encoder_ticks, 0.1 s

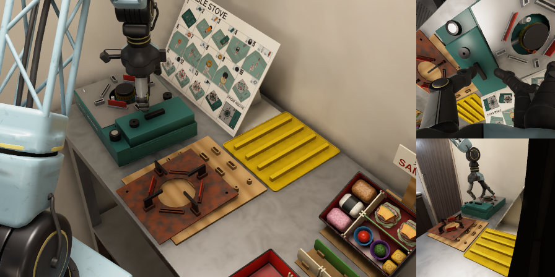R joints -19 38 8 103 -8 39 -5, 668 276 145, 1 0 -100, 81 58 1, 36, tips 0 -31 175, 30 124 157, 0 28 178, -30 116 164. Torso joints 589. Camera -116 -457 969, 61 41 -68, 56 -83 1
1836,2477,2137,3219,1956,2497,1994,36,0,-31,175,30,124,157,0,28,178,-30,116,164,589

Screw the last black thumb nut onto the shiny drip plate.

1868,2462,2188,3257,1908,2486,1844,36,0,-31,175,30,124,157,0,29,178,-30,121,160,589
